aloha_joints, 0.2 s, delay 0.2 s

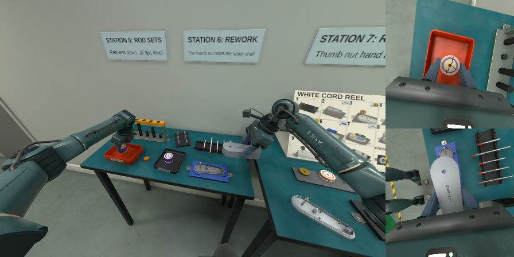R joints 67 26 -51 79 -97 95 -47, 542 -95 171, -1 44 -90, 100 2 0, 52. L joints 65 49 -65 62 47 -90 -82, 554 509 67, 3 44 -90, 100 -6 1, 43. Torso joints 404. Base. Camera 116 19 530, 82 18 -55, 21 -98 0
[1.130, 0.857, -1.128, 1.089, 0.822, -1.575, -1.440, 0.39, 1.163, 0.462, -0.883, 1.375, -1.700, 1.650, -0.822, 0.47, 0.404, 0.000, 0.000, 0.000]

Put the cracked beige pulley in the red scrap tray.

[1.082, 0.834, -1.134, 1.051, 0.810, -1.514, -1.424, 0.30, 1.163, 0.461, -0.883, 1.375, -1.700, 1.650, -0.822, 0.46, 0.404, 0.000, 0.000, 0.000]
